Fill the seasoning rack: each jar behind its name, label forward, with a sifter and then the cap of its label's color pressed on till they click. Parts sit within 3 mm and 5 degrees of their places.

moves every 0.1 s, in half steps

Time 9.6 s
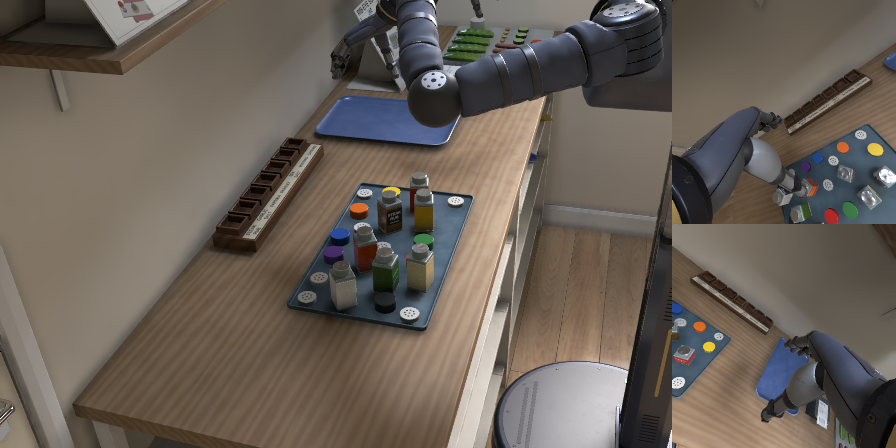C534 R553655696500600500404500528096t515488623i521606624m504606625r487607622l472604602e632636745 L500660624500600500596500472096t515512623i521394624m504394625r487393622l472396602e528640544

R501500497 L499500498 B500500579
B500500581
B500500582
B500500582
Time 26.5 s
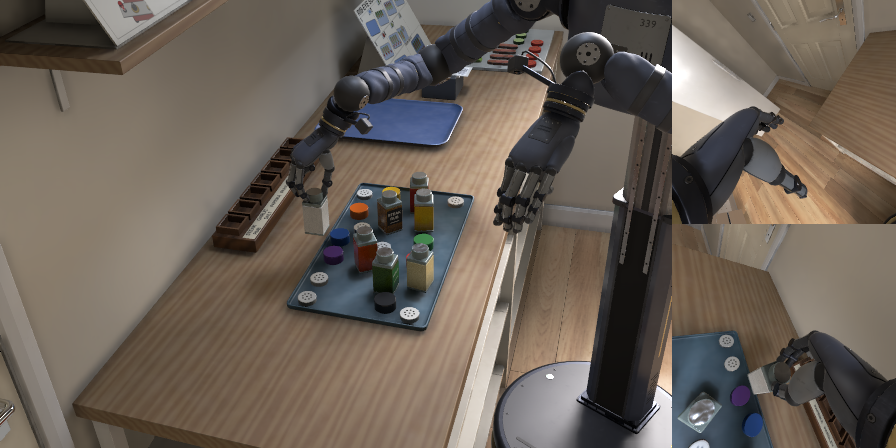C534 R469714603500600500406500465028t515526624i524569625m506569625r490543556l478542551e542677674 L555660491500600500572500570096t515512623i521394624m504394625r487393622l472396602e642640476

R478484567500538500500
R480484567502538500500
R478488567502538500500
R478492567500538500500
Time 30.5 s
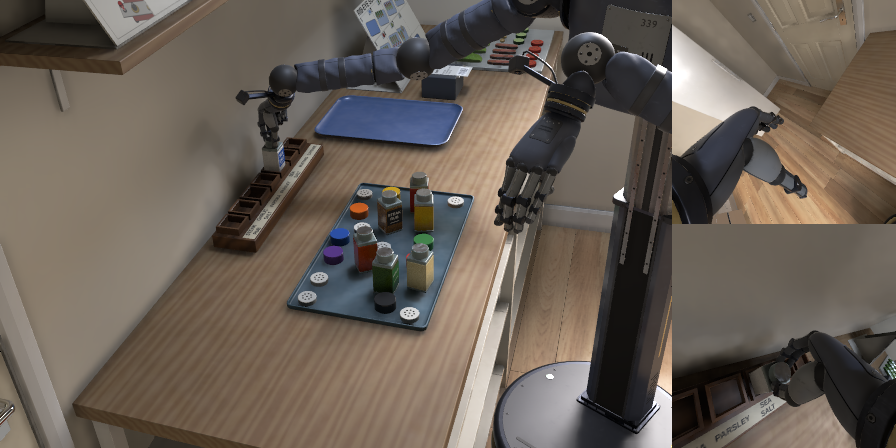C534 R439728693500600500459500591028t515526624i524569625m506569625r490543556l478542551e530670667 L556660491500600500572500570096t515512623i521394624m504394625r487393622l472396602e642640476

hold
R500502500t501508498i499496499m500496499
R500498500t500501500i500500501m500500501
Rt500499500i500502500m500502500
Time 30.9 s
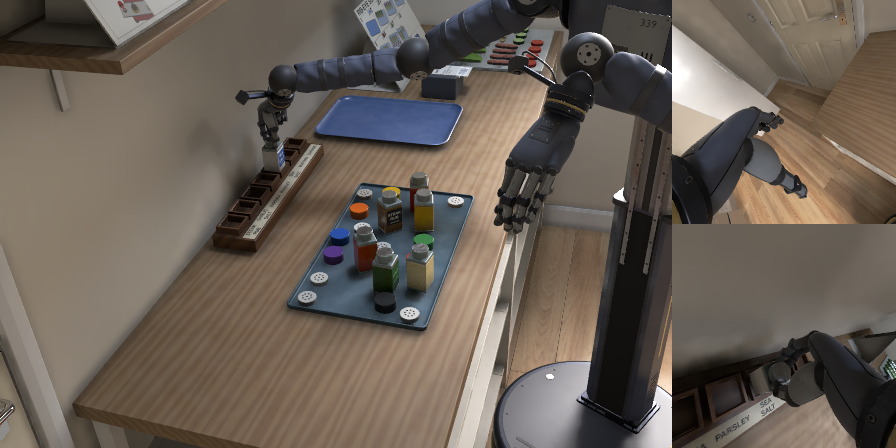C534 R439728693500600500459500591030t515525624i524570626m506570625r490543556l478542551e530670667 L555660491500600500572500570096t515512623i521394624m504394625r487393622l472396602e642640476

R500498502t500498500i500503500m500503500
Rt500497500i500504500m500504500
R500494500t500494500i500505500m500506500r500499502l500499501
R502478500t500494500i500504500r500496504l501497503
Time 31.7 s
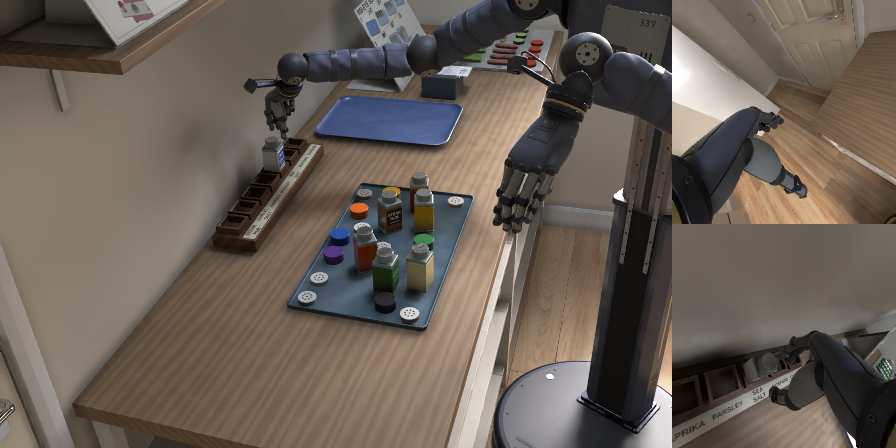C534 R447719689499600500458500591046t515516624i524577625m506577625r490541562l478539556e537671675 L555660491500600500572500570096t515512623i521394624m504394625r487393622l472396602e642640476

R597482453500494498500m500502500
R603492450500494498500r500500502l500500503
R602502448
R603512450500496498500r500499501
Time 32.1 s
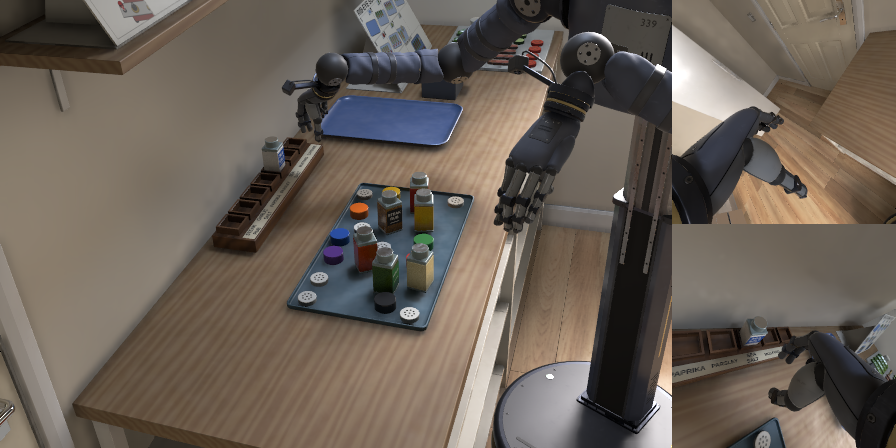C534 R469718678499600500454499589049t515515624i524579625m506579625r490541565l478539559e555680683 L555660491500600500572500570096t515512623i521394624m504394625r487393622l472396602e642640476

R601516450500494498500r500499501e576528514
R601516450498494498500e576524512
R602516448498494498500e574522506
R602516448500496498500e572518503
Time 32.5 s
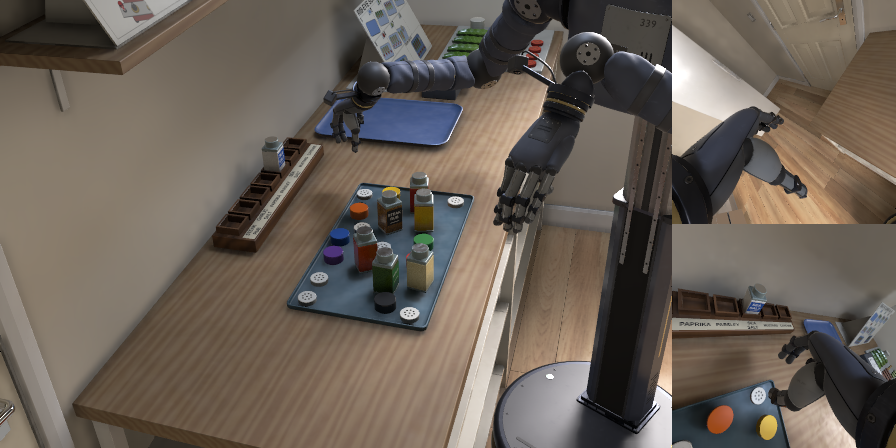C534 R491721667499600500450500587049t515515624i524579625m506579625r490540566l478539559e571685685 L555660491500600500572500570096t515512623i521394624m504394625r487393622l472396602e642640476

R602516448500496498500e571514501
R600518448500494498500e571512501
R598518449e569510499
R595516452500496500500e564506496
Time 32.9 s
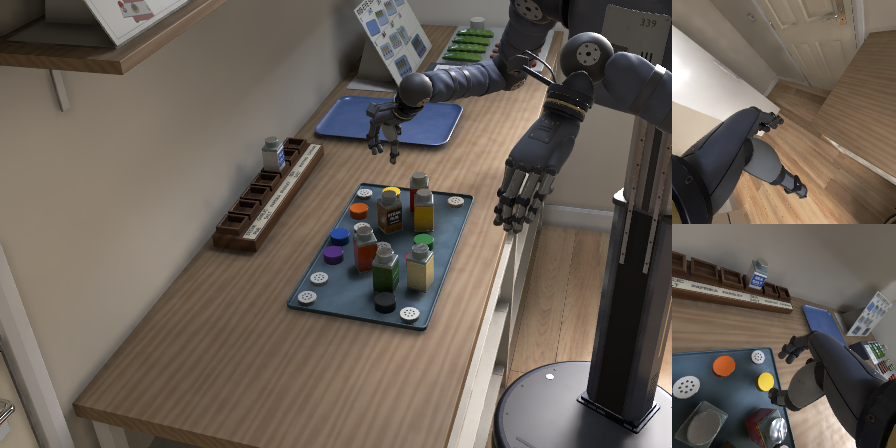C534 R513724656500600500447500585049t515515624i524579625m506579625r490540566l478539559e587688685 L555660491500600500572500570096t515512623i521394624m504394625r487393622l472396602e642640476

R589514457e558504497
R575512464500498498500
R558508471
R541506478
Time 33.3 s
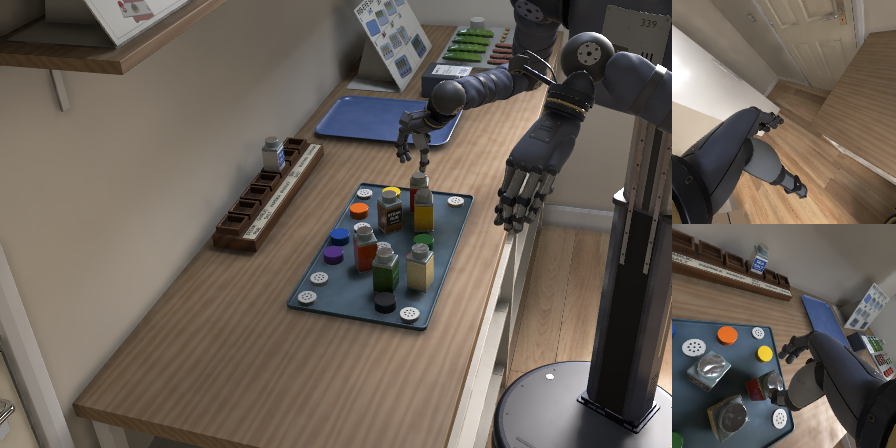C534 R528727649500600500446500584049t515515624i524579625m506579625r490540566l478539559e597689684 L556660491500600500572500570096t515512623i521394624m504394625r487393622l472396602e642640476

R526506485
R513502493
hold
R500500500
hold
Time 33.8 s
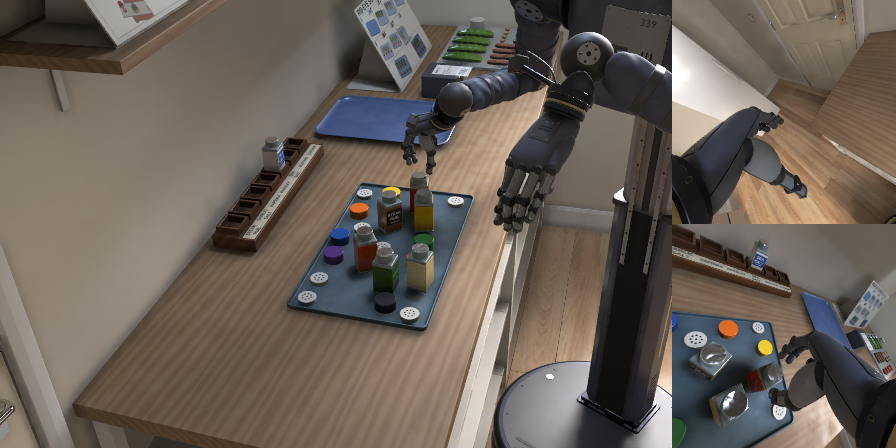C534 R530727647500600500446500584049t515515624i524579625m506579625r490540566l478539559e600689684 L555660491500600500572500570096t515512623i521394624m504394625r487393622l472396602e642640476

R498502502
R498510511
R497518519
R499526514
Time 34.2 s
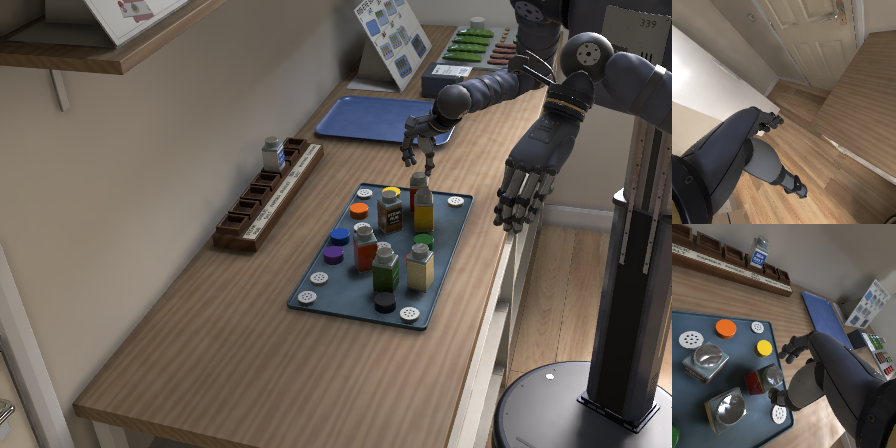C534 R530730650500600500446500584049t515515624i524579625m506579625r490540566l478539559e601688684 L555660491500600500572500570096t515512623i521394624m504394625r487393622l472396602e642640476

R501530504e507496503
R500528500e504498501
R500524500t500504500i499496500m500496500e504500499
R500516500i499498500m500498500l501500500
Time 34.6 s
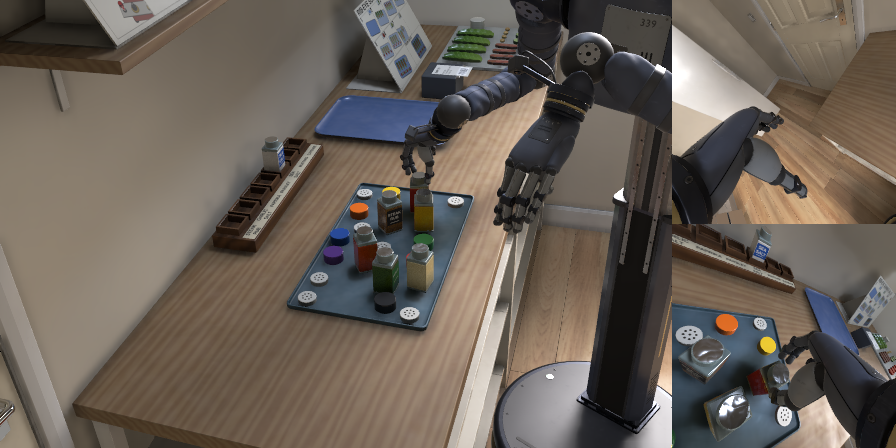C534 R530736650500600500446500584045t515516624i524577625m506577625r490540566l478539559e602688684 L555660491500600500572500570096t515512623i521394624m504394625r487393622l472396602e642640476

R500506500i500497500m500497500
R500502500t500504500i500498500m500498500
Rt501509499i500495499m500495499r500500497l500500498
Rt500506500i500493500m500493500r500500501l500500501
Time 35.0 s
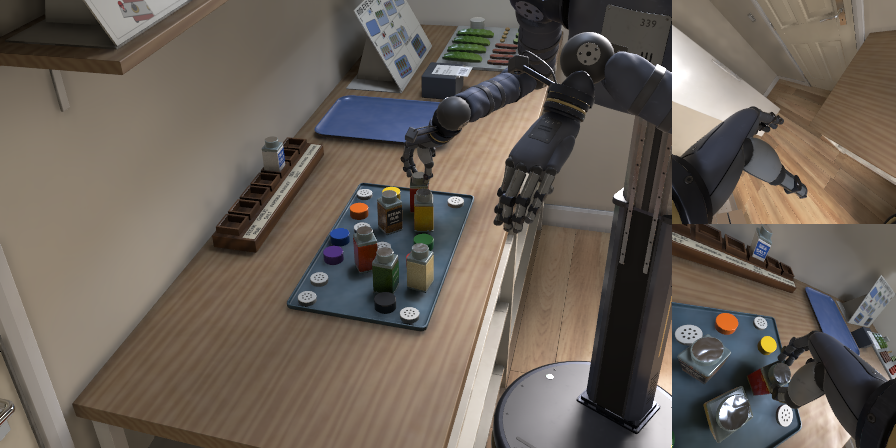C534 R530736650500600500446500584035t516523624i524573625m506573625r490540565l479539558e602688684 L555660491500600500572500570096t515512623i521394624m504394625r487393622l472396602e642640476

Rt500510500i500489500m500489500r500500501l500500501
Rt500499500i500501500m500501500r500500501
Rt500506499i499500500m500500499r500500498l500500498
Rt501513496i499498498m500498497r500500497
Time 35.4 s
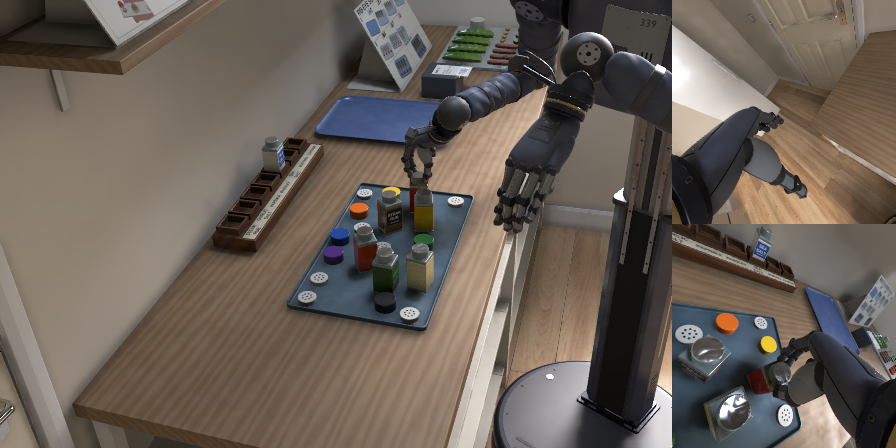C534 R530736650500600500446500584031t515525624i523571625m506571625r490540565l479539559e602688684 L555660491500600500572500570096t515512623i521394624m504394625r487393622l472396602e642640476

R500498500t501514496i499494498m500495498r500500497l501500497
R500490500t501514497i499491498m500491498r500500497l501501497
R500478500r500500497
R500462500r500500497l500500498
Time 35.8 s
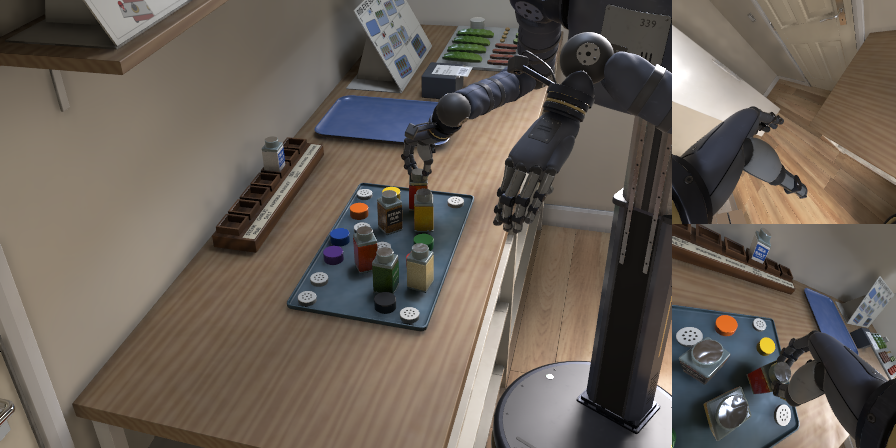C534 R530733650500600500446500584028t515526624i523569625m506569625r490540561l479540555e602688684 L555660491500600500572500570096t515512623i521394624m504394625r487393622l472396602e642640476

R502450500r500500497l500500498
R500452500t501515496m499493498l500500498e487496508
R500462500r500501497l500501498e487496507
R500478500e493498503
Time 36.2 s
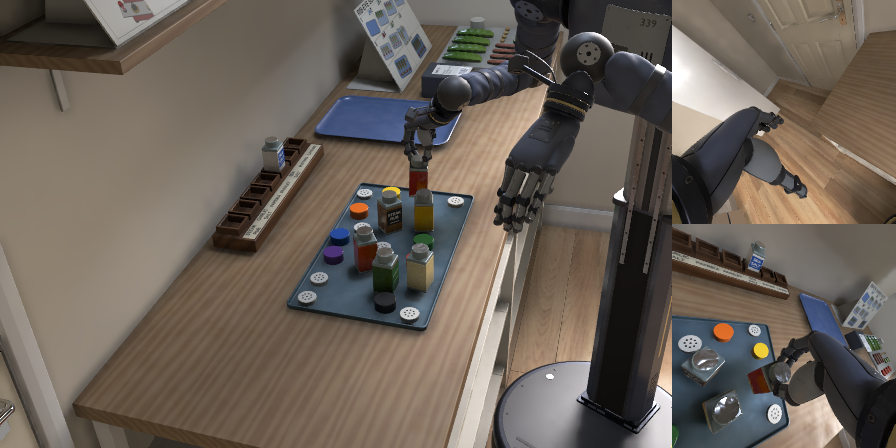C534 R530724650500600500446500584028t515526624i523569625m506569625r490540558l479541553e600687686 L555660491500600500572500570096t515512623i521394624m504394625r487393622l472396602e642640476

Re498500500
R500498500r499501499l500501498
hold
R498498502
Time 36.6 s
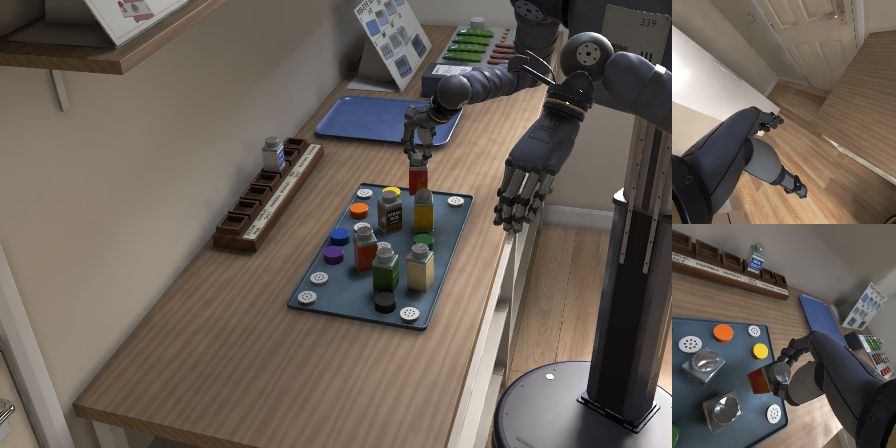C534 R530724650500600500446500584028t515526624i523569625m506569625r490541557l478542551e600687686 L555660491500600500572500570096t515512623i521394624m504394625r487393622l472396602e642640476

R488494510r500501499
R471490520
R455486529498502500500
R440482538498504500500e461498509
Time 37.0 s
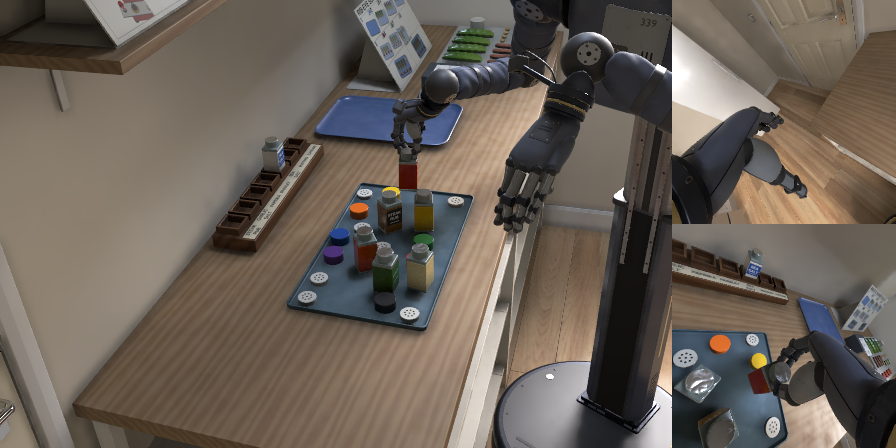C534 R522721655500600499447501585028t515526624i523569625m506569625r490542556l478542551e597687686 L555660491500600500572500570096t515512623i521394624m504394625r487393622l472396602e642640476

R427478542500504500500e447496508
R416476542502506502500e438496504
R412474541500506502500e431496501
R409474537500506500500e426494498
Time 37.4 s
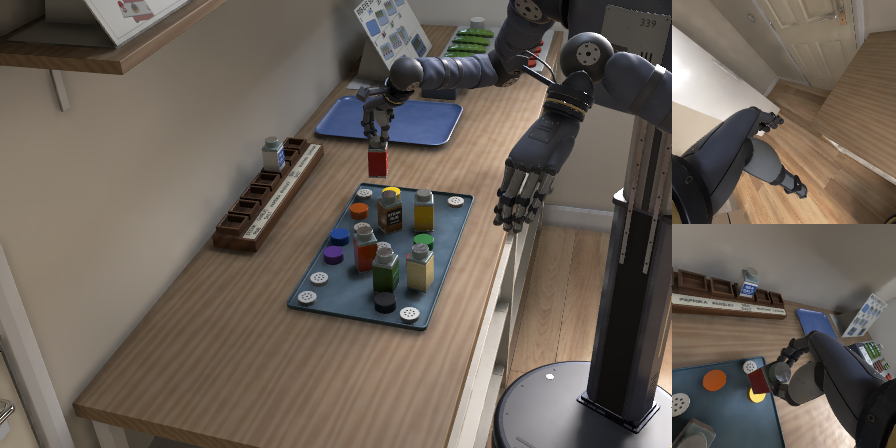C534 R504716664500600499451501587028t515526624i523569625m506569625r490542556l478542551e584686687 L555660491500600500572500570096t515512623i521394624m504394625r487393622l472396602e642640476

R406472532500506500500e419490493
R403474526500506502500e417486491
R404478520500506502500e416484487
R403480514502506502500e415480481
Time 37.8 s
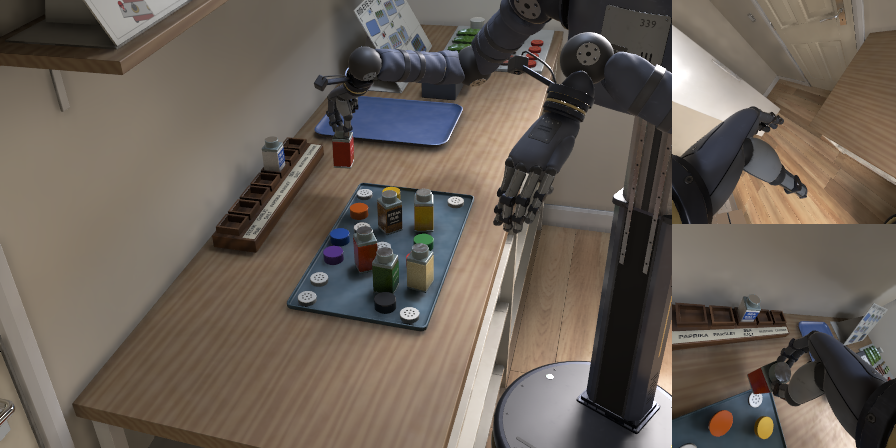C534 R483712669500600499455501589028t515526624i523569625m506569625r490542556l478542551e566683685 L555660491500600500572500570096t515512623i521394624m504394625r487393622l472396602e642640476

R400486507502506502500e414476476
R398494501500506502500
R399500495500506500500
R400502488500506502500
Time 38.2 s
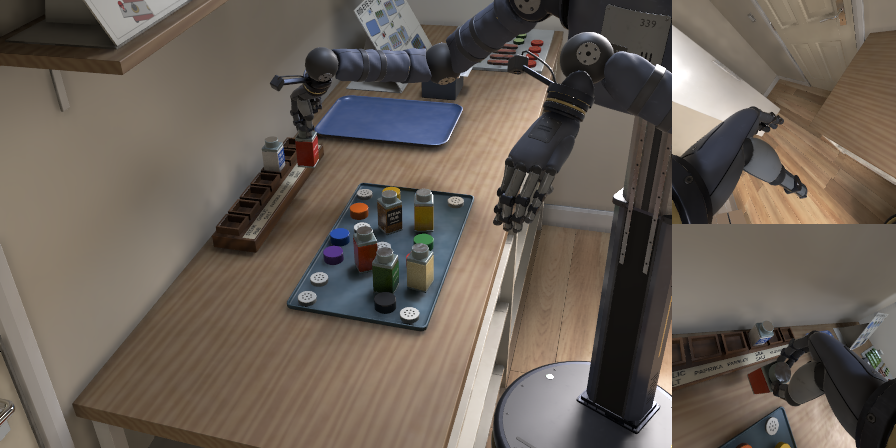C534 R461711670501600500459501591028t515526624i523569625m506569625r490542556l478542551e547678678 L555660491500600500572500570096t515512623i521394624m504394625r487393622l472396602e642640476

R401510482500506502500
R404518475500506502500
R411524472500504502500
R419530472500502502500
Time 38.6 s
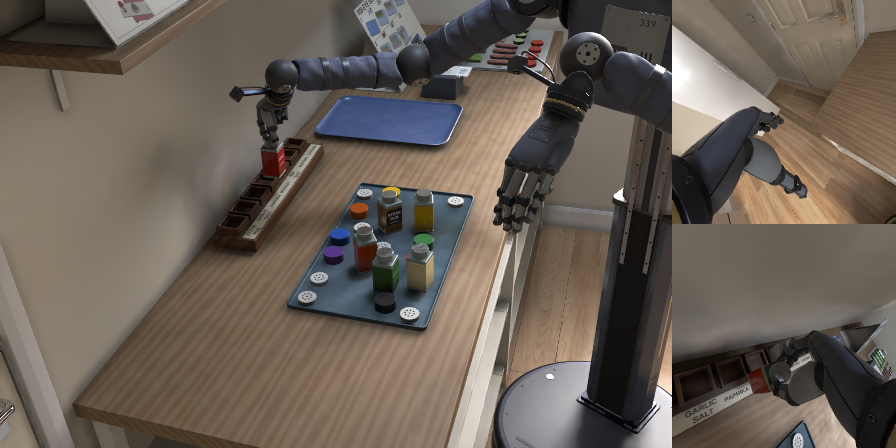C534 R440715665501600500463501593028t515526624i523569625m506569625r490542556l478542551e530672663 L555660491500600500572500570096t515512623i521394624m504394625r487393622l472396602e642640476

R434528474
R448522475
R466516480
R479510486
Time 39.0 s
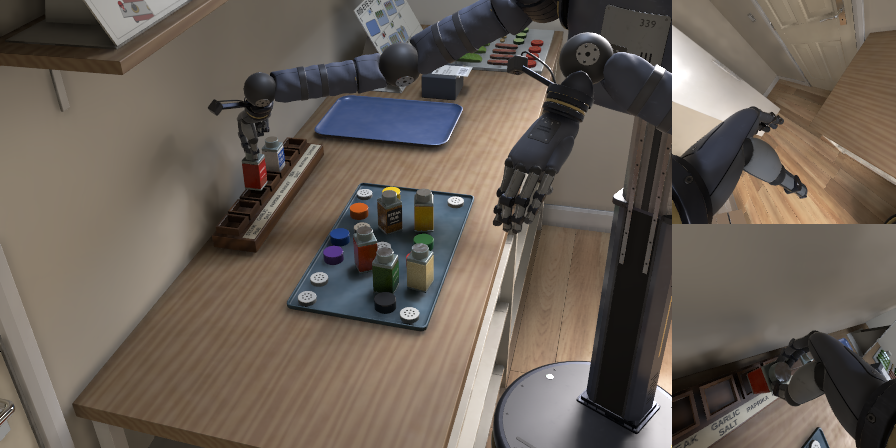C534 R430720661501600500463501593028t515526624i523569625m506569625r490542556l478542551e520665649 L555660491500600500572500570096t515512623i521394624m504394625r487393622l472396602e642640476

R490504492
R497500494500500502500
hold
hold
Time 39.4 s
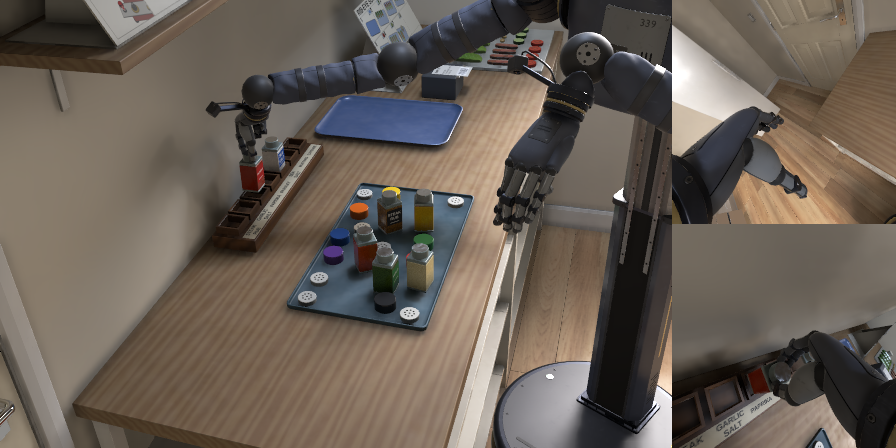C534 R429720660500600500463500593028t515526624i523569625m506569625r490542556l478542551e519664647 L555660491500600500572500570096t515512623i521394624m504394625r487393622l472396602e642640476

R500508500
R498518500
R500522500
R500522500
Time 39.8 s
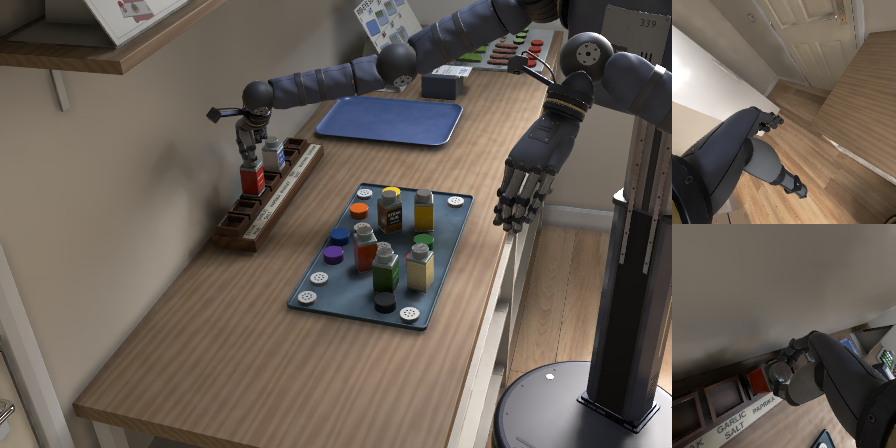C534 R429724660500600500463500593028t515526624i523569625m506569625r490542556l478542551e519664645 L555660491500600500572500570096t515512623i521394624m504394625r487393622l472396602e642640476

R500520498
R500518498
R502514500
R502510500
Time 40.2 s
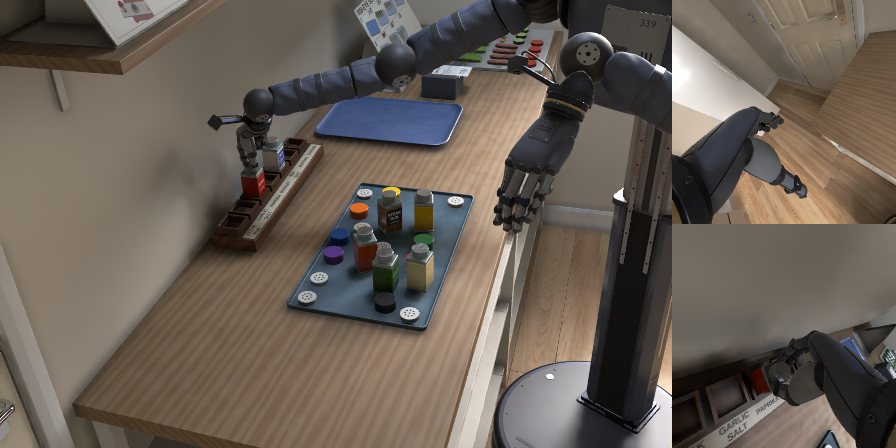C534 R429728660500600500463500593028t515526624i523569625m506569625r490542556l478542551e518663643 L555660491500600500572500570096t515512623i521394624m504394625r487393622l472396602e642640476

R500506500
R500502500500502500500
hold
hold
Rt500511497i500495499m500495499r500501500
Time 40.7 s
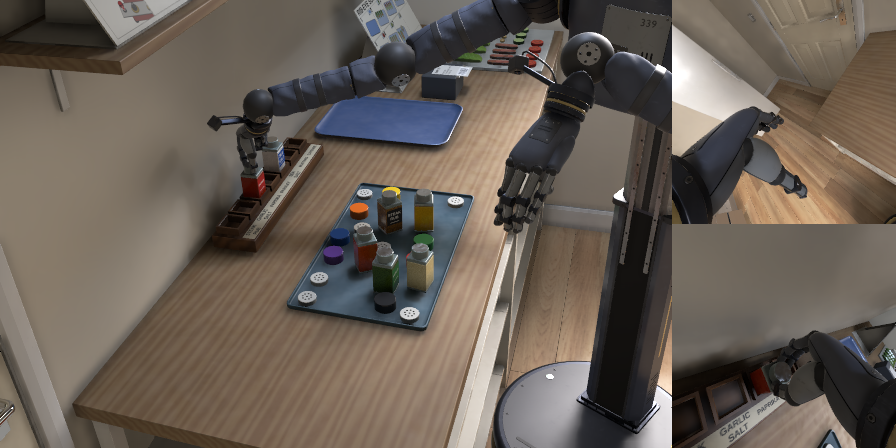C534 R429728660500600500464500593028t515526624i523569625m506569625r490542556l478542551e517662642 L555660491500600500572500570096t515512623i521394624m504394625r487393622l472396602e642640476

R502500500t500504499i500498500m500498500
R500498500t500499500i500501500m500501500r500499500
R500498502t500498500i500502500m500502500r500499500
Rt500497500i500503500m500503500
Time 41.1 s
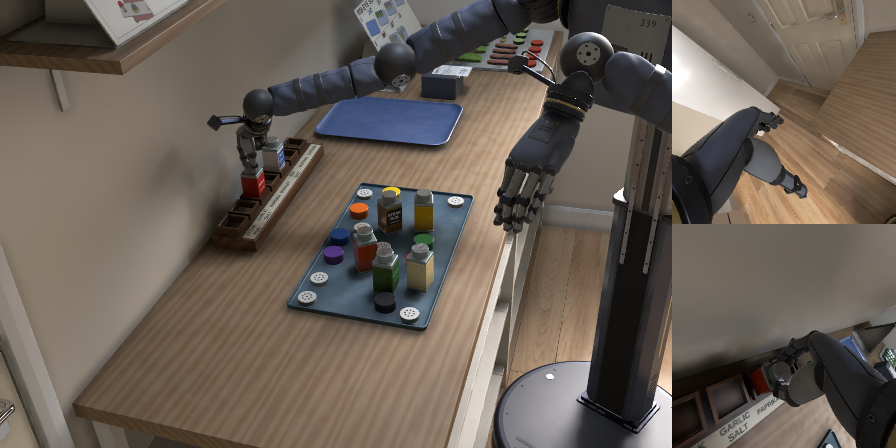C534 R429728660500600500464500593031t515525624i523570625m506570625r490542556l478542551e517662642 L555660491500600500572500570096t515512623i521394624m504394625r487393622l472396602e642640476

R500494500t500496500i500504500m500504500
R502478500t500493500i500505500m500505500r500500503l500499503
R503464495500498500500r500499503
R509460472500492500500r500499507l501498506
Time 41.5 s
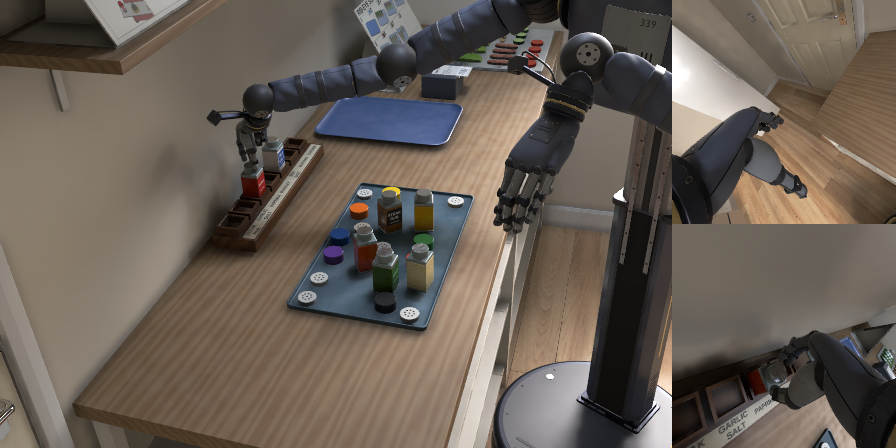C534 R429724660500600500463500593043t515518624i524576625m506576625r490541558l478541553e519664645 L555660491500600500572500570096t515512623i521394624m504394625r487393622l472396602e642640476

R516464442500484500500t500497500i500503500m501503500l500499503
R527474416500478500500
R536482402500474500500t500498500r500500502l500500502
R544494398500474498500m500501500r500500502e527534505
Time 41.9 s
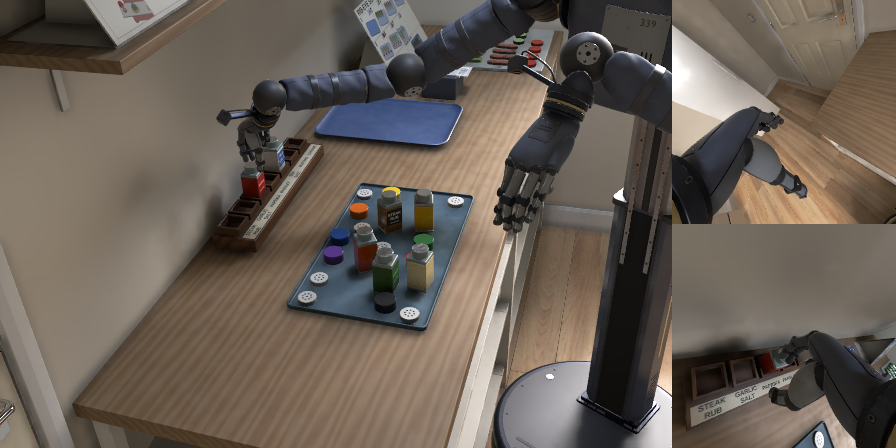C534 R434718643499600500450499586048t515516624i524579625m507578625r490541564l478540556e525672648 L555660491500600500572500570096t515512623i521394624m504394625r487393622l472396602e642640476

R550502401500474498500r500500502
R556510406500474498500l500500502
R563514411498474498500
R570516416498474500500
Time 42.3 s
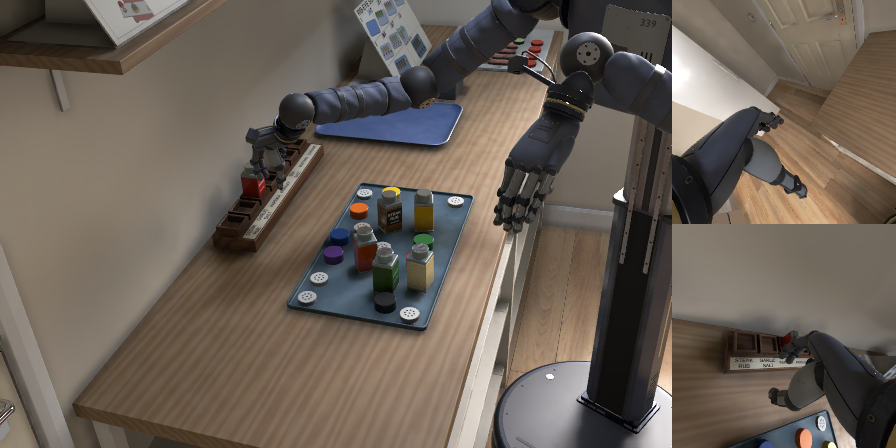C534 R445719625500600500436500577049t515515624i524579625m506579625r490541565l478540559e531680648 L555660491500600500572500570096t515512623i521394624m504394625r487393622l472396602e642640476

R576514418500474500500l501499501
R582514428500474498500e535528512
R587516435500472498500e536526518
R593516442500474500500e538526519
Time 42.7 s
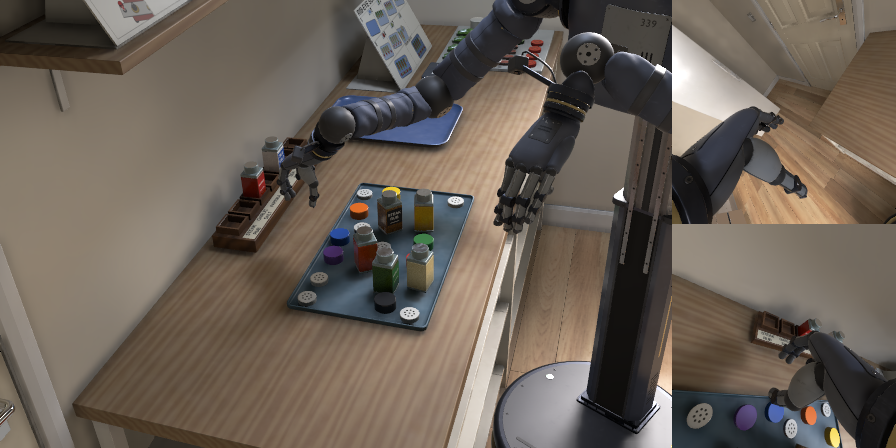C534 R464722606500600500420500560049t515515624i524579625m506579625r490541566l479539560e539687650 L555660491500600500572500570096t515512623i521394624m504394625r487393622l472396602e642640476

R596516447500476498500
R593514456500480498500
R589512465500484500500
R576510473
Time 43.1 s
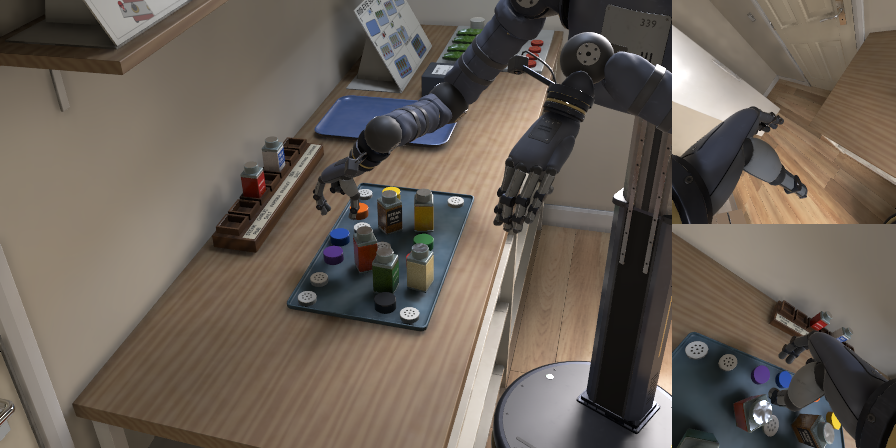C534 R485726597500600500412499547049t515515624i524579625m506579625r490541566l479539560e548692653 L555660491500600500572500570096t515512623i521394624m504394625r487393622l472396602e642640476

R561510480
R542508488500500498500
R528504495
R514502497
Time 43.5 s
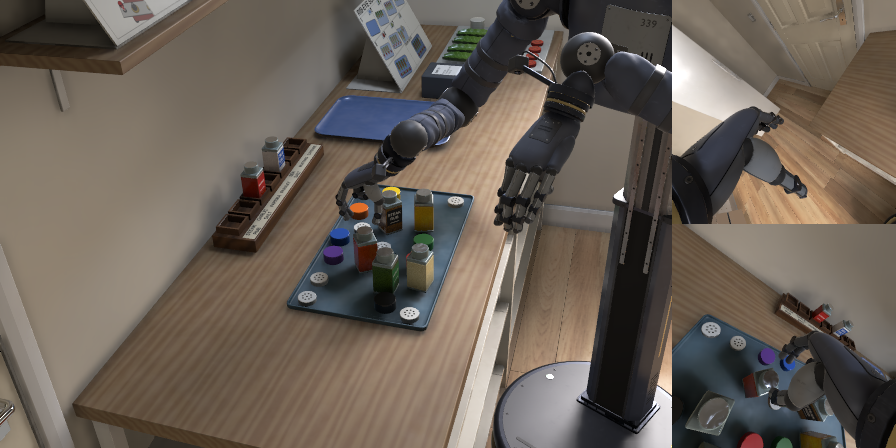C534 R495727594500600500411500546049t515515624i524579625m506579625r490541566l479539560e553695653 L555660491500600500572500570096t515512623i521394624m504394625r487393622l472396602e642640476

hold
hold
hold
R500516500
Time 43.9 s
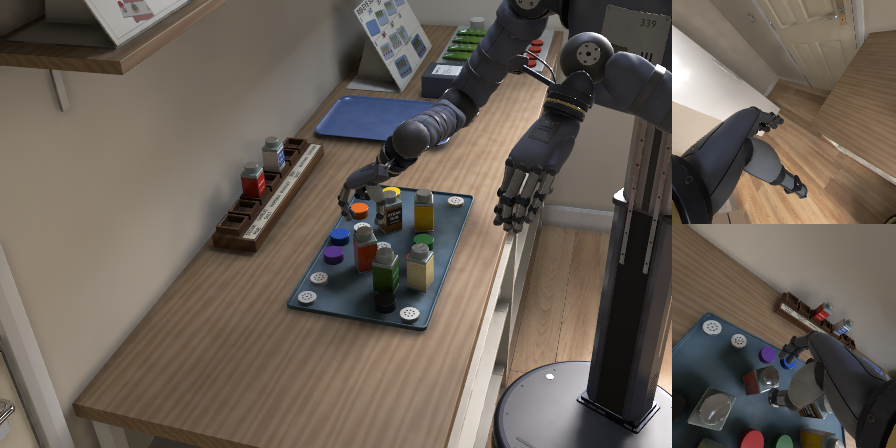C534 R495727593500600500411500546049t515515624i524579625m506579625r490541566l479539560e553695653 L555660491500600500572500570096t515512623i521394624m504394625r487393622l472396602e642640476

R500532500
R502538500e507502505
R502534500t500504500i500496500m500496500
R500524500i500498500m500498500
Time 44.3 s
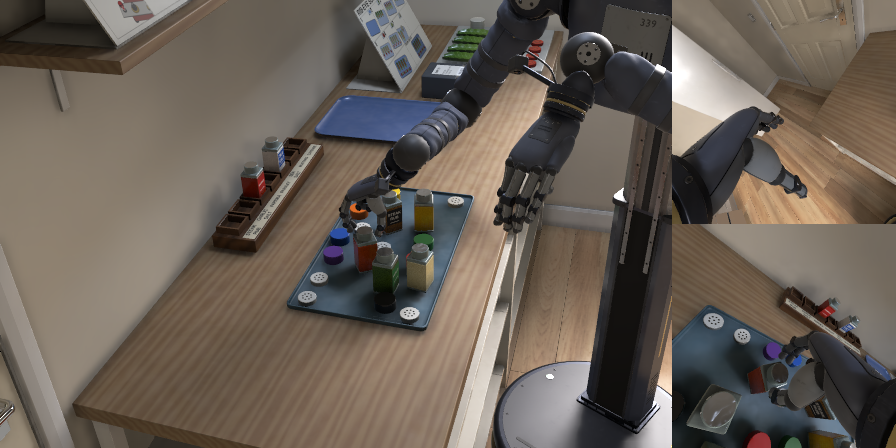C534 R496735593500600500411500546046t515517624i524577625m506577625r490541566l479539560e554696654 L555660491500600500572500570096t515512623i521394624m504394625r487393622l472396602e642640476

R500512500t500503500i500497500m500497500
Rt500504500i500498500m500498500l500500499
R500500500t501510499i500495500m500494499r500500498l500500498
Rt500502500i500499500m500499500r500499500l500501500
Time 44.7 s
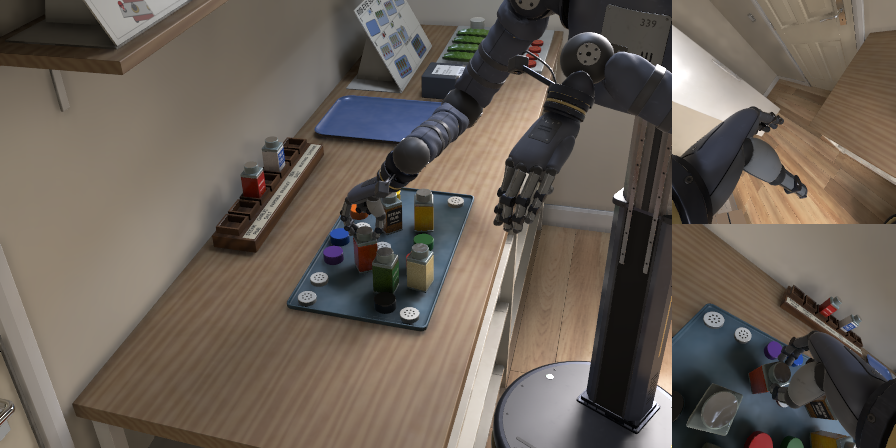C534 R496736593500600500411500546035t515523624i524573625m506573625r490541565l479539559e555696654 L555660491500600500572500570096t515512623i521394624m504394625r487393622l472396602e642640476

Rt500506499i500496499m500496499r500500499l500501499
Rt499496500i500494500m500494500r500500502l500500501
Rt500499500i500497500m500497500r500500501
Rt500505500r499500500l501500500
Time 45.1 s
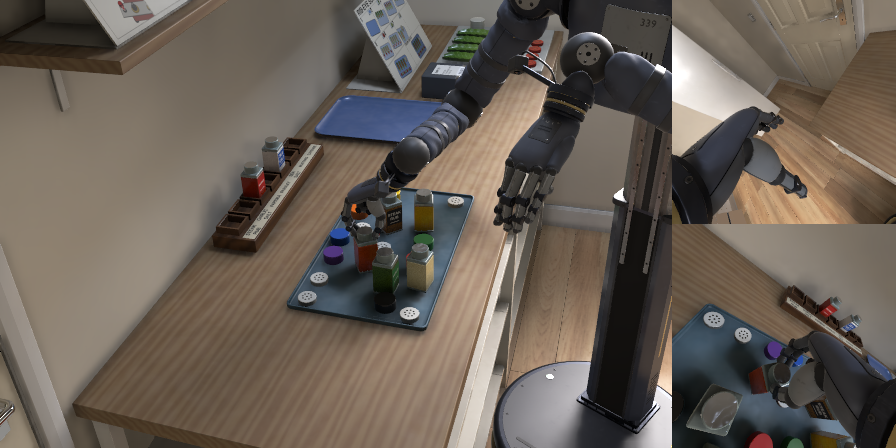C534 R496736593500600500411500546032t515522624i524569625m506569625r490540566l479539559e555696654 L555660491500600500572500570096t515512623i521394624m504394625r487393622l472396602e642640476

Rt501514498i499497499m500498499r500500497l501500497
R500498500t501516497i499495499m500496498
R500490500t501513497m500494498r500500497
R500478500t501514496i499491498m500491497r500500497l500500498
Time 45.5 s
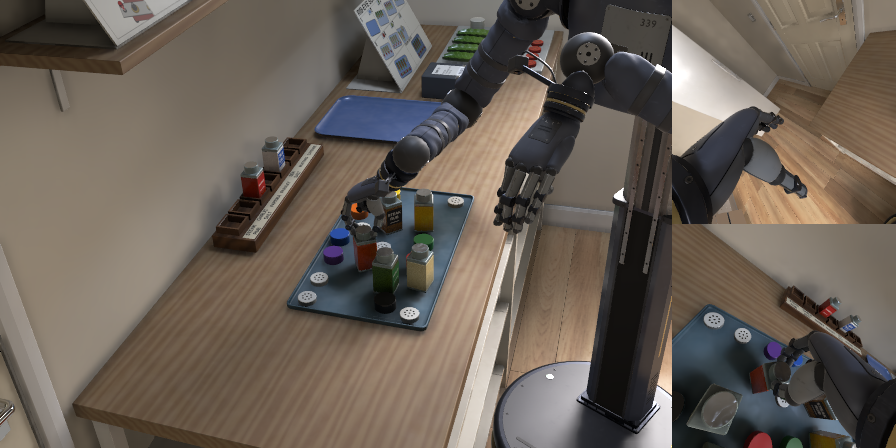C534 R496735593500600500411500546029t515527624i523570625m506570625r490540562l479539556e555696654 L555660491500600500572500570096t515512623i521394624m504394625r487393622l472396602e642640476

R500462500l500500498
R500450500r500500497l500501498
R500452500r500500497l501501498
R502462500
